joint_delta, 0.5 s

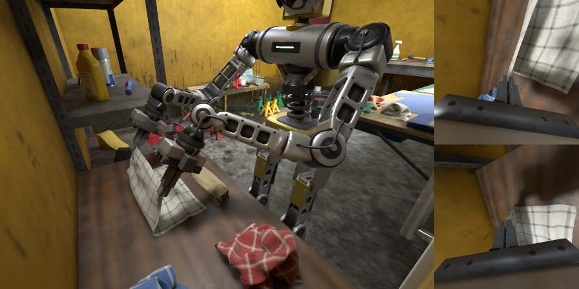R joints 38 18 -32 86 17 -78 -62, 605 -171 937, 60 1 -80, -80 -2 -60, 2. L joints 41 13 -41 85 12 -81 131, 596 106 937, 60 1 -80, -80 -2 -60, 2. Torso joints 484. Base. Camera 686 518 1269, -45 -76 -46, -85 52 -2

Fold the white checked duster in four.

R424515501571481483524498 L428526491577483481525501 B500500500
